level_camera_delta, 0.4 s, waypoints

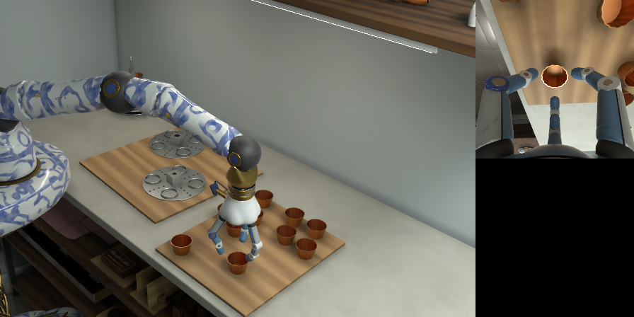R 32 843 1040, -1 100 1, 98 1 20, 61, tips 0 -38 147, 34 19 147, -33 19 146. Base. Camera 917, 2 50 86, 100 -4 0

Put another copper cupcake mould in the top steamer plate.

R503534497500500499499t500500500i500500500m500500500 B500500500
